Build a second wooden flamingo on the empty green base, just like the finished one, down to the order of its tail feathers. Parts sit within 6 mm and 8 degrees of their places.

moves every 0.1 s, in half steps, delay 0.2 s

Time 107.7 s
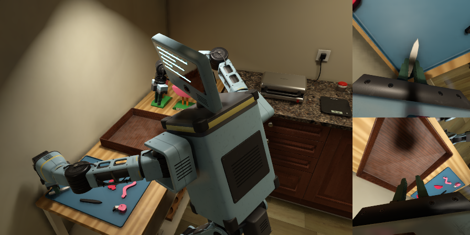C534 R462686558482598488552499414030e548625571 L336749455500600501541501409014e399678414

R483488492494446511500 L575430554520486480500
R481488493495442513500 L587436566520486480500
R482488495497442517500 L594444572519486478500e505484472
R482488495496442520500 L598450572517486479500
R484488494496442520500 L600454571517486479500
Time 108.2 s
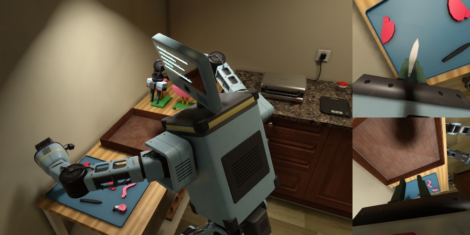C534 R458683556481595475584503446030e545632573 L353732469513597519553509416014e399672404

R483488492496442521500 L601458573517486479500
R484490494495444524500 L599460574515488480500
R484490494495444524500 L600460576515488480500e499498507
R484490494496444526500 L600462576513490481500e498498514
R483490492496446530500 L599462574513490481500e497498517
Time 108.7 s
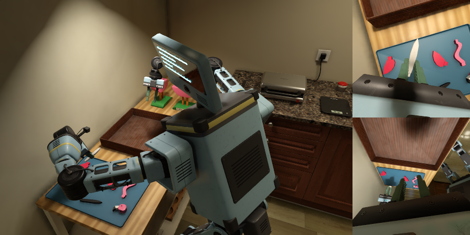C534 R453680555479590461598521496030e541640574 L379720489526590535565510425014e399671401

R486494493496446530500 L601462573513490481500e495500524
R488494492497448532500 L601460573511490482500e495500528
R487494491498448534500 L602460575511492482500e495502537
R489500490498450534500 L599462574511492482500e496502544
R489500490497456532500 L599458574511492482500e496500550
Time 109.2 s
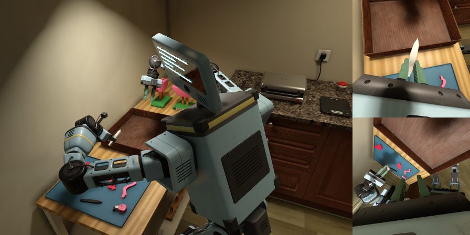C534 R449678553478582447579547540030e536647574 L406710510537580548573507433014e398670407

R492504488497464528500 L598458572510492484500e498498554
R494512487497476519500 L595460569509494485500e500498559
R493514485499488512500 L586460564509494485500e502496558
R496512491500496504500 L569468550506496489500
L549476535505498491500
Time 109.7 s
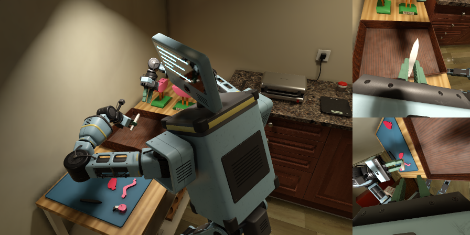C534 R447679550478575438548564560030e533653573 L432699530544568558579502438014e398670421

L526486519
hold
hold
hold
hold
R503506488
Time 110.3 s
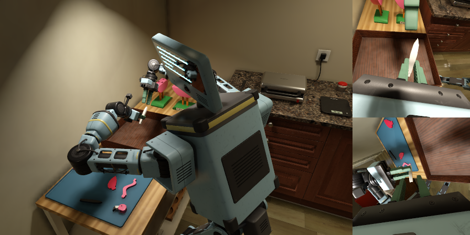C534 R447680549478575438547564560030e533654574 L440695537547564561580500439014e398669429

R504514474502502499500
R499526468
R490532469
R488530474
R492522482
R498514490
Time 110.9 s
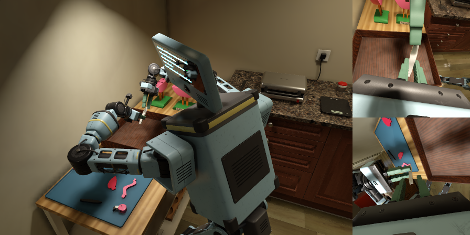C534 R446685543477576439548564561030e534656574 L440695537547564561580500439014e398669429

hold
R500500500
hold
R500500500500500500470
R500500500
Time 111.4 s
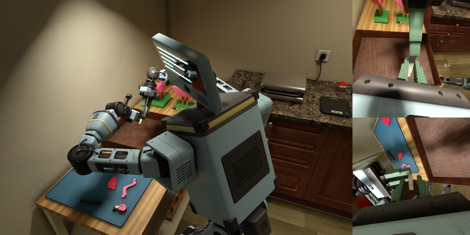C534 R445688540477575438548564560030e533658574 L440695537547564561580500439014e398669429

hold
hold
R500500500
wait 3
L500500500500500500518
hold
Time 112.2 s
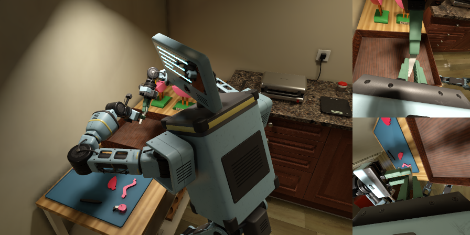C534 R445688540477575438548564560009e533658574 L440695537547564561580500439014e398669429

hold
hold
R504504505 L491490491499500503500
R511514515 L480476476
R522512525 L465470452499506512500
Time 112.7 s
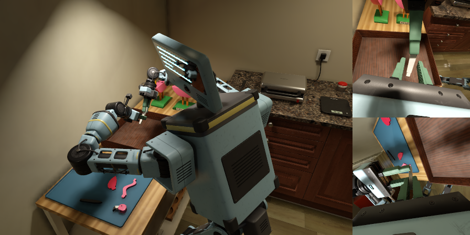C534 R446688541477576438548564560009e534658574 L440694536546565561580500439032e398669429

R533496534 L448478429497514523500
R540472535 L436492412494520531500
R540448530 L430512402492524532500e501482425
R537432523 L427524397492526532500
R533428520 L426532395492524530500
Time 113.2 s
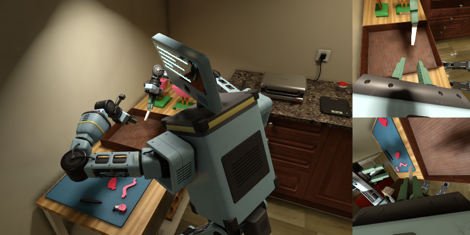C534 R453686548477575439548564560009e540658577 L428690519540574554572511431032e397666417

R530432517 L429538396489524529500
R527442516 L430544398489526529500
R524456515 L430548398488526527500
R518466511 L429550400489526525500
R510478508e506484499 L430554402489526525500
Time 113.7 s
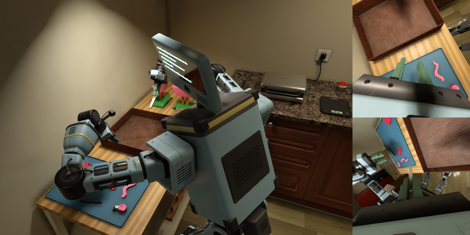C534 R461669553477576439548564560009e546650579 L409699491529588539549521415032e400665396

R504492505e508490499 L430556402487528525500e523496444
L432560403487528524500
L434562407486528522500
L437570408483528521500
R500500500 L438572412484530523500
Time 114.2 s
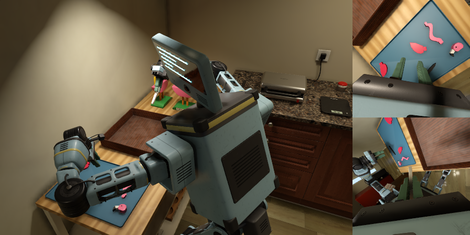C534 R464665555477576439548564561009e548647579 L391714464517596522521519404032e407665380

L445578422483532521500
L454586433480532520500
L469582455483526516500
L484572479491516509500
L496550495497506503500
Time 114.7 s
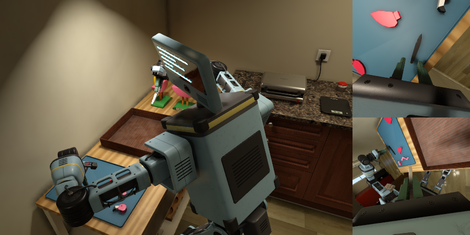C534 R464665555477576439548564560009e548647579 L377737441501600502489502401032e411667374

L500522500
hold
hold
hold
hold
L498518505
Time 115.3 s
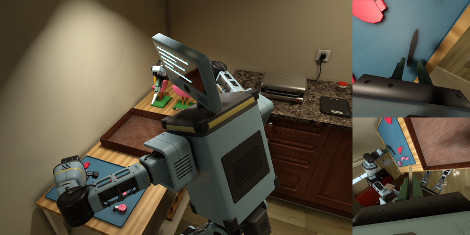C534 R464665555477576439548564560009e548647579 L376744440500600500486500401032e410668375

L497538508
L499544507
L499538503
L500522500
hold
hold
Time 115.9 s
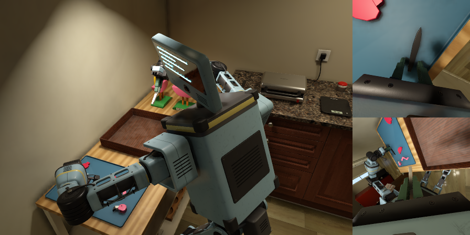C534 R463665555477576439548564560009e548647579 L375752441500600500486500401032e409671377

hold
L500500500500500500468
hold
hold
hold
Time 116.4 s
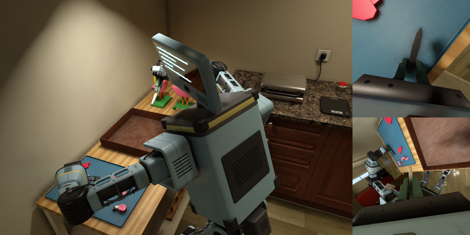C534 R464665555477576439548564560009e548647579 L376753441500600500486500401017e409671377

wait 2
L501472502502496499500
L503444507505490496500
L516426526512480488500
L529420544518470481500
L537418562520464476500
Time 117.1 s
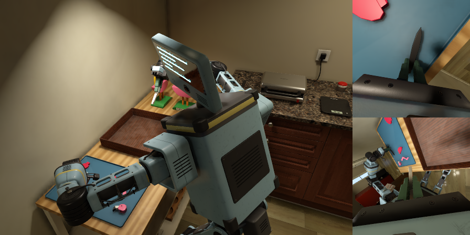C534 R464665555477576438548564560009e548647579 L376745443502600503492503400013e410669375

L544424574521462473500
L550430583519464474500
L552434586516466473500e484492527
L553436588515468471500
L552436591515470471500
